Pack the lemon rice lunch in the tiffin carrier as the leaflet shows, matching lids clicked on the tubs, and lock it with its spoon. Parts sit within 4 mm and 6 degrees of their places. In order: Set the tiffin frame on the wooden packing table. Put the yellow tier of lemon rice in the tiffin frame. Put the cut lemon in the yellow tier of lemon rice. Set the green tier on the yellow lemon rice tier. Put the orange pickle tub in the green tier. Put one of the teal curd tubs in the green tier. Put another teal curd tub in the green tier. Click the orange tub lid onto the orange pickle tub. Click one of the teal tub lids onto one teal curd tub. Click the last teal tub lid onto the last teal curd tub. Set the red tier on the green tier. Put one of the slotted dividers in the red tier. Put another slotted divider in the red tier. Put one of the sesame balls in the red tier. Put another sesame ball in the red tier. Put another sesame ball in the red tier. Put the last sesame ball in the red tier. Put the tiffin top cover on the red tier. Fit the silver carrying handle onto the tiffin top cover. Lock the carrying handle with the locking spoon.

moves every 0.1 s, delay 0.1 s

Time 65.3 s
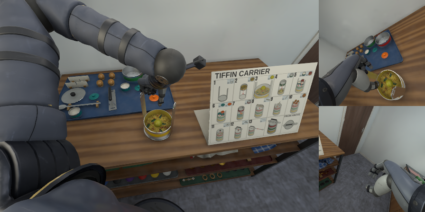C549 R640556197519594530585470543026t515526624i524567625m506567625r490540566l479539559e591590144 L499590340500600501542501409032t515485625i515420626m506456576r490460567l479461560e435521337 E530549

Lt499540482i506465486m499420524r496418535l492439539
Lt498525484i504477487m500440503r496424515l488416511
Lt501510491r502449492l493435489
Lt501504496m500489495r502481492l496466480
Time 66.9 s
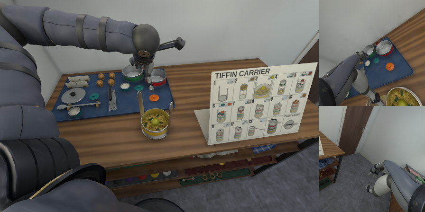C549 R640556197519594530585470543026t515526624i524567625m506567625r490540566l479539559e591590144 L488587365500600500525500403096t515530612i521377612m504376613r488375610l471380589e415529331 E530549

L480510547501510499500i500501501
L480512547501510499500t500498502
L480513547501510500500
L481514547500510500500m500500501
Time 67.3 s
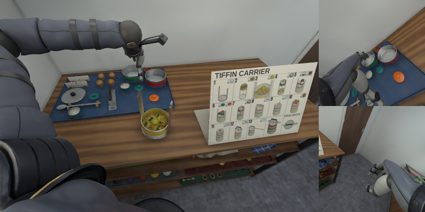C549 R640556197519594530585470543026t515526624i524567625m506567625r490540566l479539559e591590144 L480591385500600500509500400096t515529613i521378613m504376613r488375610l471380589e407535328 E530549

L481515546500510500500t500503498i500498499
L481516546501510500500e504505504
L482517545501510500500t500502499e509503507
L482519545501510499500e513504510
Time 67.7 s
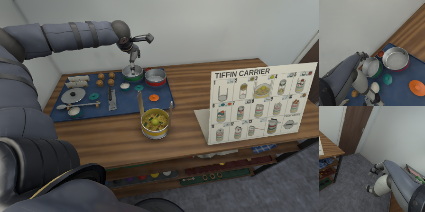C549 R640556197519594530585470543026t515526624i524567625m506567625r490540566l479539559e591590144 L471597405500600499494499400096t515530612i521377612m504376614r488375610l471380589e407539329 E530549

L484520542501509499500e515507511
L486521537501508500500
L490519528501506500500
L494517517
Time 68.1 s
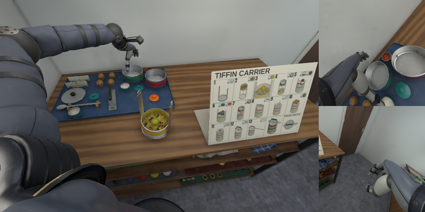C549 R640556197519594530585470543026t515526624i524567625m506567625r490540566l479539559e591590144 L464606422500600500480500402096t515530612i521376612m504376614r488375610l471380589e414541334 E530549

L498512508501502500500
L500506503500501500500
hold
hold
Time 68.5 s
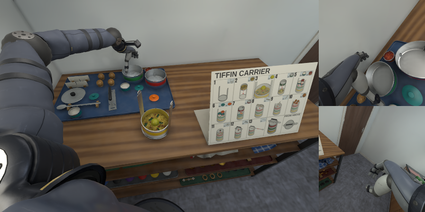C549 R640556197519594530585470543026t515526624i524567625m506567625r490540566l479539559e591590144 L462611427500600500477500403096t515530612i521376612m504376614r488375610l471380589e417544336 E530549

hold
hold
L500508500
L500517500
L500523500
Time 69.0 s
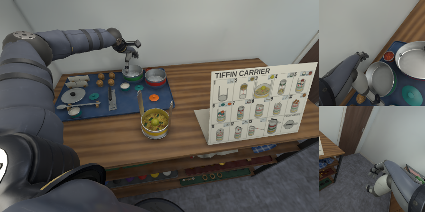C549 R640556197519594530585470543026t515526624i524567625m506567625r490540566l479539559e591590144 L462612427500600500477500403096t515530612i521376612m504376614r488375610l471380589e417545336 E530549

L500524501
L500520501
L500514500
L500507499
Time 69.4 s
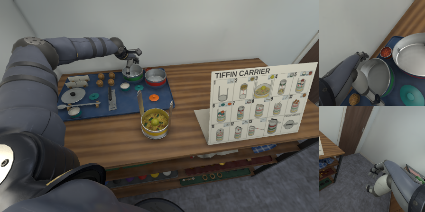C549 R640556197519594530585470543026t515526624i524567625m506567625r490540566l479539559e591590144 L462622428500600500477500403096t515530612i521376612m504376614r488375610l471380589e419549337 E530549

hold
hold
Lt500496502i500504503m500504503r500505503l501501502
Lt500495503i500505504m500505504r500505504l501502502
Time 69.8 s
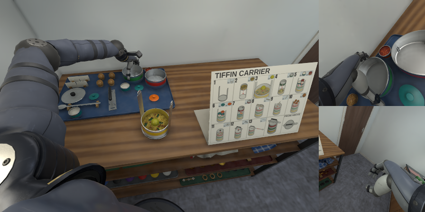C549 R640556197519594530585470543026t515526624i524567625m506567625r490540566l479539559e591590144 L462623427500600500477500403096t515530612i521376612m504376614r488375610l471380589e419549337 E530549

Li500505504m500505504r500505504l501503503
Lt500500501i500505504m500505504r500504503l501505505
Lt500503498i500506504m500506504r500505504l500506505
Li500506504m500506503r500505503
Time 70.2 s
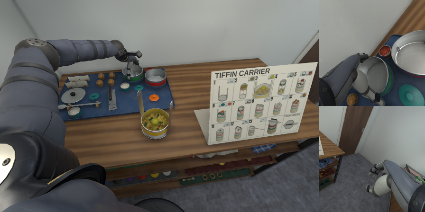C549 R640556197519594530585470543026t515526624i524567625m506567625r490540566l479539559e591590144 L462623427500600500477500403096t515528615i521383618m504383620r488382615l472386595e419549337 E530549

Li500501500m500506503r500505503l500505504
Li500499499m500505503r500506503l500505503
Lm500505503r500505503l500505503
Lt500497502i500504502m500500499r500505503
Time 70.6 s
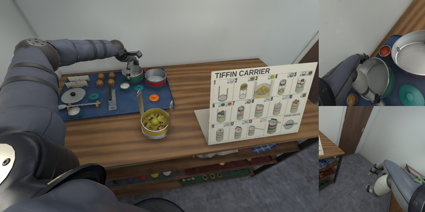C549 R640556197519594530585470543026t515526624i524567625m506567625r490540566l479539559e591590144 L462623427500600500477500403096t515530612i521384618m504388623r488388619l472392600e419549337 E530549

Lt500493504i500507503m500501499
Lt500488506i500509504m500502499
Lm500504501l500500501
Lt499492503i500510504m500508502r500504501l500502502
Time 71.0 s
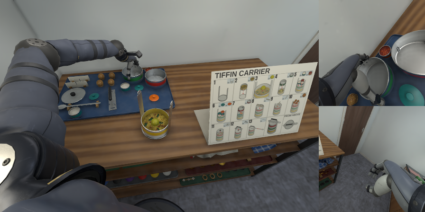C549 R640556197519594530585470543026t515526624i524567625m506567625r490540566l479539559e591590144 L462623427500600500477500403096t516524616i521386619m504387622r488391620l472394601e419549337 E530549

Lt498495502
Lt497496501
L500499500t496496501i499511504m500509502
L500494500
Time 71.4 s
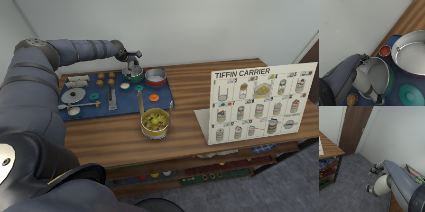C549 R640556197519594530585470543026t515526624i524567625m506567625r490540566l479539559e591590144 L462623427500600500477500403096t517522617i521386619m504387622r487391621l472396602e419549337 E530549

L500485500
L500472500t496497500m501509502r501504501e496487497
L502462499e496482496
L511458495500502500500
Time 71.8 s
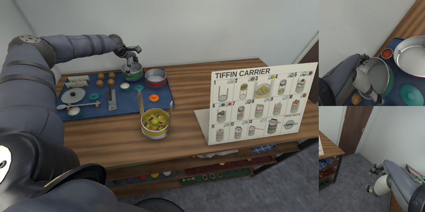C549 R640556197519594529585470543026t515526624i524567625m506567625r490540566l479539559e591590143 L462613427500600500477500403096t516521617i521386619m504387622r487391620l472396602e417545336 E530549

L521461489500504500500
L531467482500506500500
L537474475500508500500
L539481469500509500500
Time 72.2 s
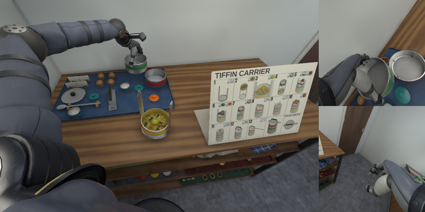C549 R640556197519594530585470543026t515526624i524567625m506567625r490540566l479539559e591590143 L472600421500600500470500404096t516521617i521386619m504387622r488391620l472396602e416540335 E530549

L538487465500509500500e499491498
L536491462500510500500e498490497
L534494459500510500500e497493497
L530497456499510500500e495496496
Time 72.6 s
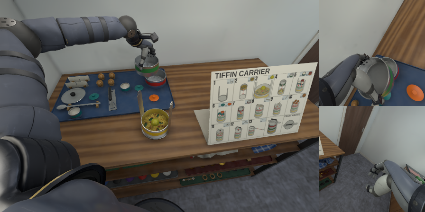C549 R640556197518594529585470543026t515526624i524567625m506567625r490540566l479539559e591590143 L488595406500600501457501410096t516521617i521386619m504387622r488391620l472396602e415537334 E530549

L527498454499510499500e496498497
L524501452499510499500e494499496
L521502450500511500500e493500496
L516505449500511500500e492501495
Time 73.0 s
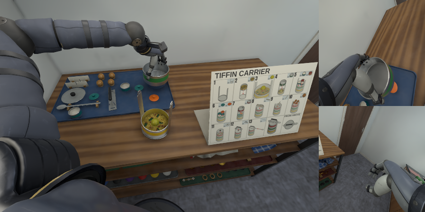C549 R640556197518594530585470543026t515526624i524567625m506567625r490540566l479539559e591590143 L500595383500600501442501418096t516521617i521386619m504387622r488391620l472396602e412536332 E530549

L512506449499510500500i499512505r501505502
L508509448499509500500
L504510449500509500500
L500513453500508500500
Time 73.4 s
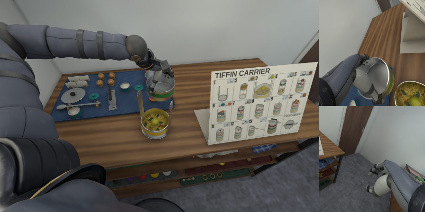C549 R640556197519594530585470543026t515526624i524567625m506567625r490540566l479539559e591589144 L504598364500600501433501426096t516521617i521386620m504388622r488391621l472396602e409536330 E530549

L498514460499507500500t496498501i499512504m502509502r501506502
L497515472499505500500e496504497
L498513483499503500500
L499507492
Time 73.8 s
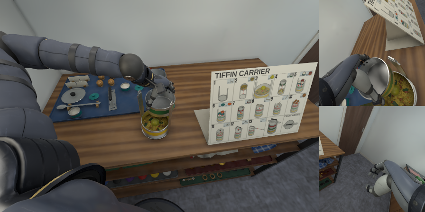C549 R640556197519594530585470543026t515526624i524567625m506567625r490540566l479539559e591590144 L503604349500600501426501432096t516523617i521387620m504388623r488392621l472396602e406540328 E530549

hold
L500500500
hold
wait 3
L497500493
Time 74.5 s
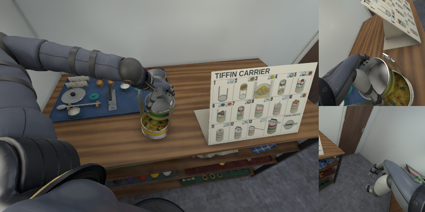C549 R640556197519594530585470543026t515526624i524567625m506567625r490540566l479539559e591590144 L503606348500600500426500433096t516523617i521387620m505388623r488392621l472396602e405540328 E530549

L494500486499500499500
L492501483
L491502483
L492502484
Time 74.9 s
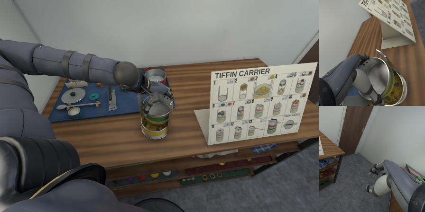C549 R640556197519594530585470543026t515526624i524567625m506567625r490540566l479539559e591590144 L500606341501600499426500433096t516523617i521387620m505388623r488392621l472396602e402543325 E530549

L494502487
L496504491
L497505494t498496501i499511504m500508502r501506501
L499506497
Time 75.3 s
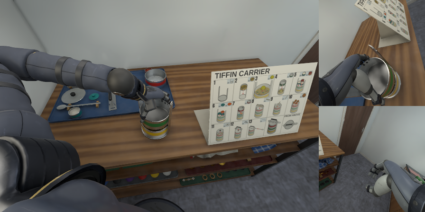C549 R640556197519594530585470543026t515526624i524567625m506567625r490540566l479539559e591590144 L498608337501600499426500433096t516523617i521387620m505388623r488392621l472396602e400544324 E530549

L500506499
L500504500e499507500
Le500504500
hold
